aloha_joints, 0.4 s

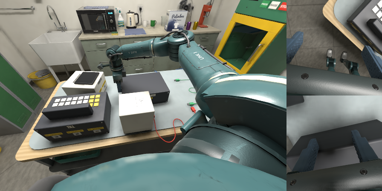R joints 93 38 -109 70 -81 73 -31, 576 -266 108, 3 3 -100, 88 -48 2, 60. L joints 123 49 -99 101 -77 92 50, 483 234 369, 26 -1 -96, -1 -100 1, 105. Torso joints 479. Base. Head -40 45. Camera 94 -48 539, 54 -46 -71, -64 -77 0
[2.152, 0.863, -1.727, 1.758, -1.352, 1.607, 0.876, 0.95, 1.622, 0.661, -1.895, 1.215, -1.418, 1.266, -0.545, 0.54, 0.479, 0.000, 0.000, 0.000, -0.699, 0.784]

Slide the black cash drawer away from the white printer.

[2.157, 0.856, -1.725, 1.765, -1.350, 1.610, 0.889, 0.95, 1.630, 0.717, -1.913, 1.246, -1.437, 1.290, -0.556, 0.55, 0.479, 0.000, 0.000, 0.000, -0.697, 0.784]
